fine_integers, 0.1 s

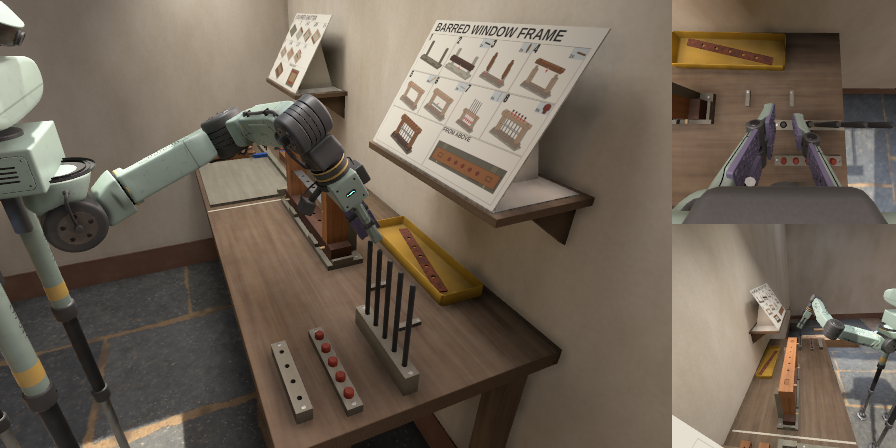R 755 -278 249, 50 0 -86, 0 -100 0, 22. Base. Camera 444 -871 622, 33 81 -48, 93 -38 0
75466,-27837,24927,-30304,-26,-8177,2202,0,0,0

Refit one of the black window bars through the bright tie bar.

75567,-27737,23627,-30304,-16,-8170,2200,4,0,0
